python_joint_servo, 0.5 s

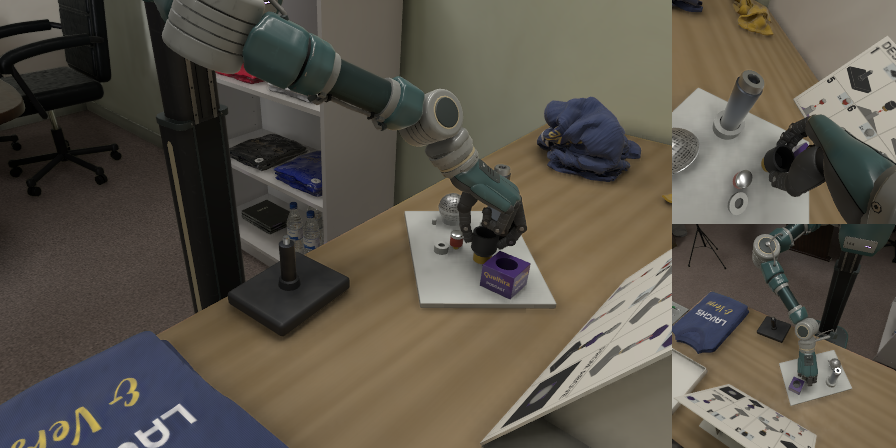R joints 82 27 -113 82 -127 35 -124, 629 -19 60, -1 0 -100, 91 42 0, 34, tips 15 20 124, 24 69 125, 7 69 126, -9 40 60, -20 39 54. Torso joints 757. Camera 884 -742 519, -53 68 -51, 80 60 -1
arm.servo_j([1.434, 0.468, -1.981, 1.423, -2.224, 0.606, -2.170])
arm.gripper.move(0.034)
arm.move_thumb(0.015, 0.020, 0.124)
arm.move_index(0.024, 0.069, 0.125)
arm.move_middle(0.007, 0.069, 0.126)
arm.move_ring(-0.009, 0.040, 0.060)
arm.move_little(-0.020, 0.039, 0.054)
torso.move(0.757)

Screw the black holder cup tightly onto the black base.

arm.servo_j([1.573, 0.754, -1.972, 1.808, -2.265, 0.746, -2.099])
arm.gripper.move(0.019)
arm.move_thumb(0.016, 0.035, 0.122)
arm.move_index(0.023, 0.061, 0.123)
arm.move_middle(0.006, 0.061, 0.123)
arm.move_ring(-0.010, 0.041, 0.057)
arm.move_little(-0.021, 0.040, 0.052)
